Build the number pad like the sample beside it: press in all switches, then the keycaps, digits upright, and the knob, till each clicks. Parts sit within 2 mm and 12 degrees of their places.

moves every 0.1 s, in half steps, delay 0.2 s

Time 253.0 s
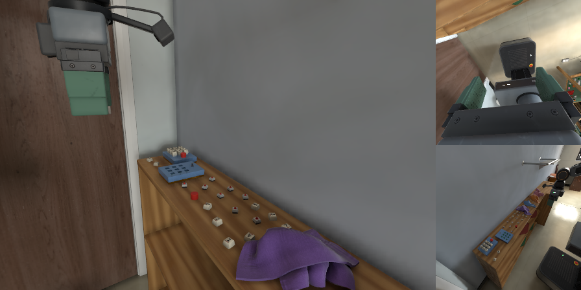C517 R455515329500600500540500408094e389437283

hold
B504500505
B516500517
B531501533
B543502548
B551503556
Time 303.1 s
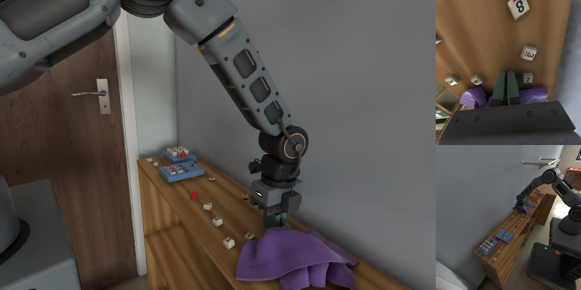C517 R529581353500600500587500550003e475470330

R476458531
R453460559
R433464583500498500500
R424472595
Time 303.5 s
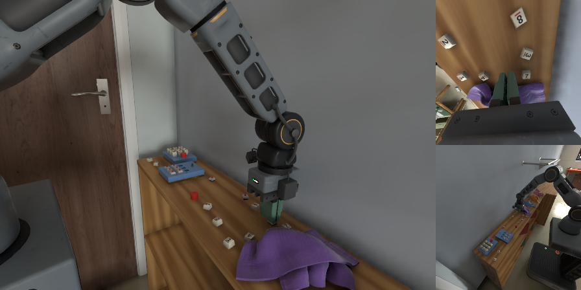C517 R527574356500600501587500550003e471465330

R424482597500498502500
R422486599500498502500
R422490599500498500500
R424494597502498500500
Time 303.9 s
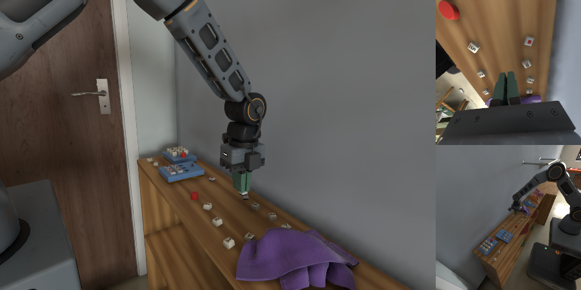C517 R511567376500600500586500551003e461460338

R424496597502498500500
R421498601
R424502599500498502500
R424504597501496502500
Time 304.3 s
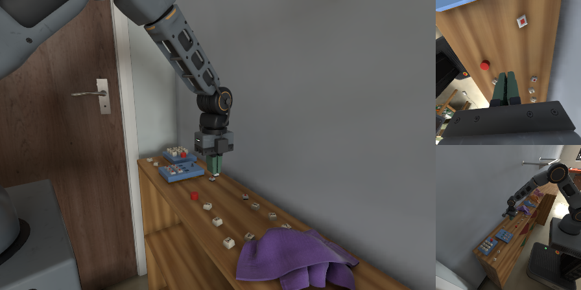C517 R493566398500600500585500553003e452460348

R424508599
R424512599
R429518592500498500500
R448520564
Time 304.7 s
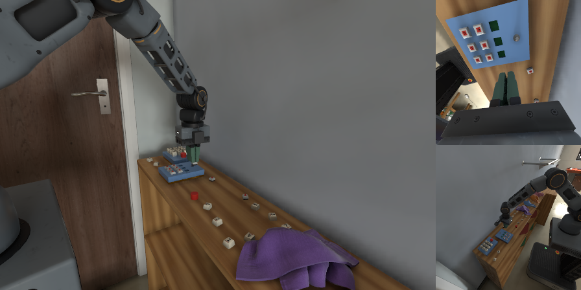C517 R476566419500600500584500554003e445466359

R471520534
R491512514
hold
hold
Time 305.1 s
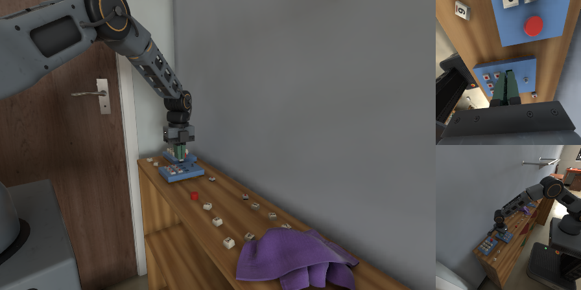C517 R464571434500600500584500555003e440474368

hold
hold
R502508500
R502516500
R500516502
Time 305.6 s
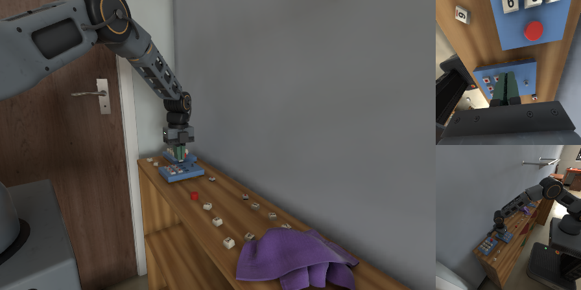C517 R464571435500600500584500555003e440474368

R500510500
R500508500
R500510500
R500512500
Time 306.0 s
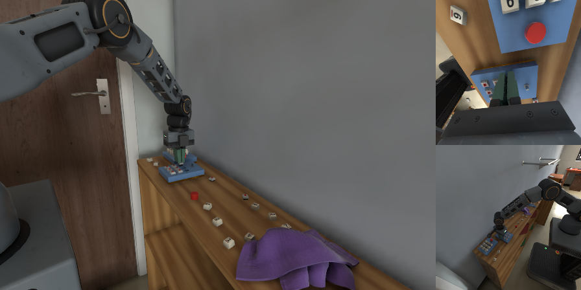C517 R464574435500600500584500555003e440476369

R500516500
R500520500
R500526500
R500528500
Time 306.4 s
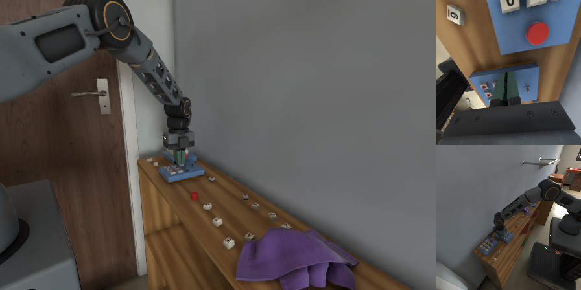C517 R464576435500600500584500555003e440477370

hold
hold
hold
R500514500
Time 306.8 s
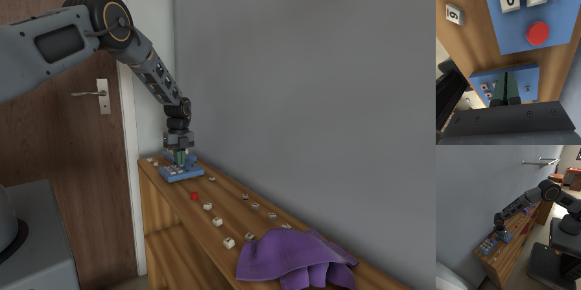C517 R464576435500600500584500555003e440477370

R500504500502500500510
R500502500502500500507
hold
hold
R499500498
